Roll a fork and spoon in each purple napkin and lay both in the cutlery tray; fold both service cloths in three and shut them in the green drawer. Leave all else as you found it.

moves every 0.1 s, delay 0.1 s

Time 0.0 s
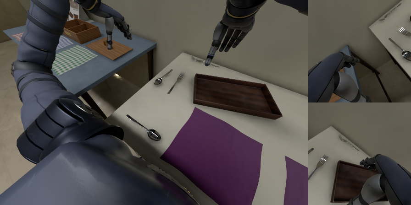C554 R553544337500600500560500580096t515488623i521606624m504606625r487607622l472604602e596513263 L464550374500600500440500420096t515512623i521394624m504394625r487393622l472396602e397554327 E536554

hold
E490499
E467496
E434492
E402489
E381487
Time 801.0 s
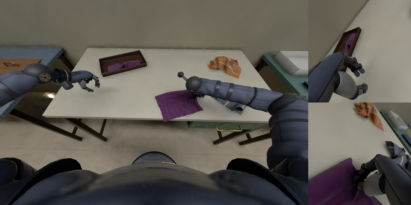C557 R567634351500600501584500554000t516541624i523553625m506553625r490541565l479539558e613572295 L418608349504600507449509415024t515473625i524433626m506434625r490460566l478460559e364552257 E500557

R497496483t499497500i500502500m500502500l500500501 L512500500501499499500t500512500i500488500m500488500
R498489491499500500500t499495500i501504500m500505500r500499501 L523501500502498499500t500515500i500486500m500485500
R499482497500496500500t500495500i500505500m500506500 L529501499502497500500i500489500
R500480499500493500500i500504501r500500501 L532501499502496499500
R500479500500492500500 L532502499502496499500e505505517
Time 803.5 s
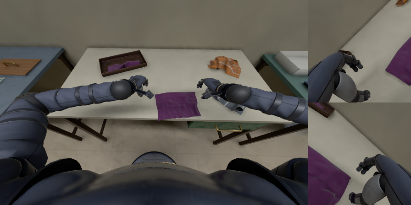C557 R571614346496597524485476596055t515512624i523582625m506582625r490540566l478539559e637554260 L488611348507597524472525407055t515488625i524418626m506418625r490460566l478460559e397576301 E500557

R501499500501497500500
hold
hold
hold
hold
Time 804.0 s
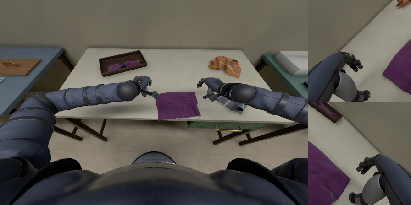C557 R572614346494597525476474594055t515512624i523582625m506582625r490540566l478539559e638553258 L491611348507597525474526407055t515488625i524418626m506418625r490460566l478460559e401578303 E500557

hold
R500501499 L500500499
hold
hold
hold
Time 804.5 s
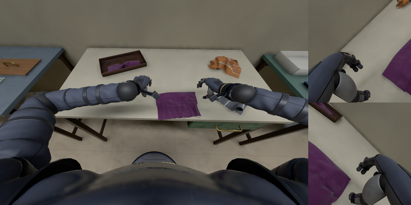C557 R572614346494597525477474594055t515512624i523582625m506582625r490540566l478539559e638553258 L491611348507597525474526407055t515488625i524418626m506418625r490460566l478460559e401578303 E500557

B496500500
B486500500
B472500500
R500497496 B459500499
B449500499
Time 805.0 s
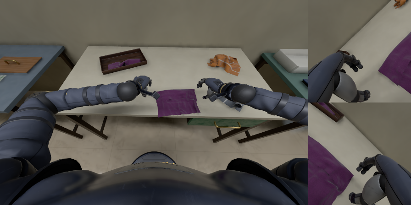C558 R572615346494597525477475594055t515512624i523582625m506582625r490540566l478539559e638553259 L491612347507597524473525407055t515488625i524418626m506418625r490460566l478460559e401578304 E500557

L500498497 B444500499
B442500499
B445500499
B453500500
B463500500
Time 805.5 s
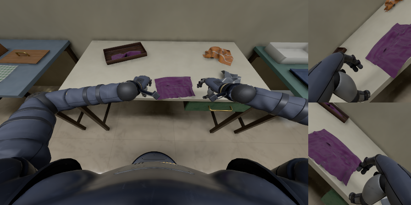C557 R572614346494597525477474594055t515512624i523582625m506582625r490540566l478539559e638553261 L491611348507597525474526407055t515488625i524418626m506418625r490460566l478460559e401578307 E500557

B476500500
B490500500
hold
hold
hold
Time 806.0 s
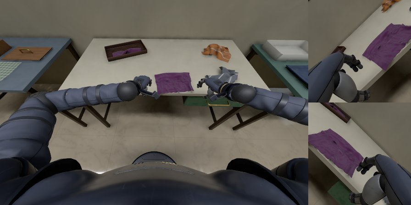C557 R572614346494597525477474594055t515512624i523582625m506582625r490540566l478539559e638553257 L491611347507597525474526407055t515488625i524418626m506418625r490460566l478460559e401578303 E500557

hold
hold
hold
hold
hold
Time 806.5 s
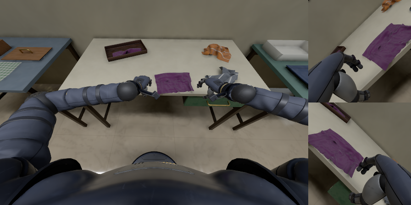C557 R572614346494597525477474594055t515512624i523582625m506582625r490540566l478539559e638553258 L491611348507597525473526407055t515488625i524418626m506418625r490460566l478460559e401578303 E500557

hold
R498506502505500501500t500498500i500503500m500502500 L506507501505500499500t500502500i500498500m500498500
R497514505510500502500 L513515502509499498500
R496517506511500503500t500498500i500502500m500502500 L515519503511499497500i500498500
R496516507511500503500 L515519503511500497500
